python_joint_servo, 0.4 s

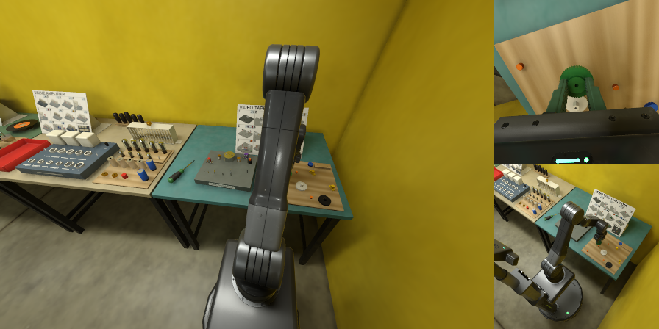R joints 5 39 93 0 48 -83, 520 -108 929, 0 0 -100, 98 -21 0, 26. Torso joints 481. Base. Head 8 43. Camera -86 11 1527, 72 10 -69, 14 -99 0
arm.servo_j([0.091, 0.673, 1.621, -0.002, 0.844, -1.454])
arm.gripper.move(0.026)
torso.move(0.481)
base.move(0.000, 0.000, 0.000)
head.move(0.141, 0.759)

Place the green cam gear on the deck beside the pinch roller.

arm.servo_j([-0.115, 0.630, 1.643, -0.002, 0.867, -1.238])
arm.gripper.move(0.001)
